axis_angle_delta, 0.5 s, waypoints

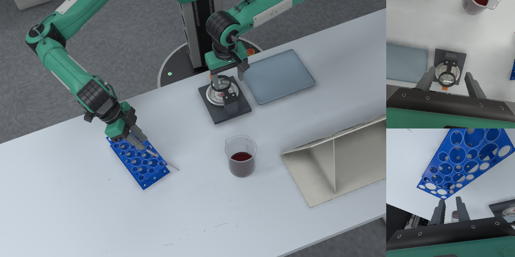R 689 -364 859, 29 39 -87, -92 35 -15, 24. L 605 -67 927, -1 0 -100, 10 -100 -1, 66. Camera 1474 -258 1962, -58 4 -82, 24 96 -12

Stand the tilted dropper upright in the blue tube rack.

right position: -0.1 -0.3 -1.0; rotation: 0.45 0.28 -0.85 17.1
